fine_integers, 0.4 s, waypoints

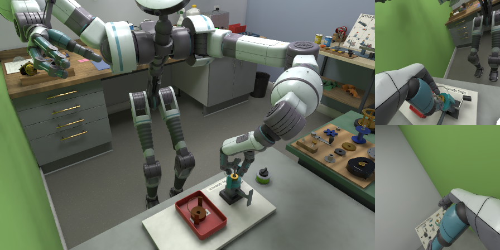R 595 -348 518, 57 73 -38, 82 -54 19, 119, tips 21 -14 152, 30 130 154, 6 130 155. L 727 45 138, 0 2 -100, 55 84 2, 6, tips 22 -39 154, 24 -77 155, 9 -54 90. Base. Camera 1271 -335 735, -78 31 -54, 37 93 0
59524,-34796,51825,-19850,-12333,-14649,11900,2135,-1358,15192,2992,12960,15360,578,13027,15451,72705,4549,13781,-8932,-30003,-352,601,2189,-3898,15352,2351,-7671,15528,893,-5407,8963,0,0,0

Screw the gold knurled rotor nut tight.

59496,-34884,51774,-19861,-12321,-14646,11900,2124,-1353,15192,2996,12954,15362,572,13022,15453,72679,4613,13823,2234,-31349,-14,290,2131,-4083,15344,2366,-7551,15519,893,-5400,9214,4,-10,2
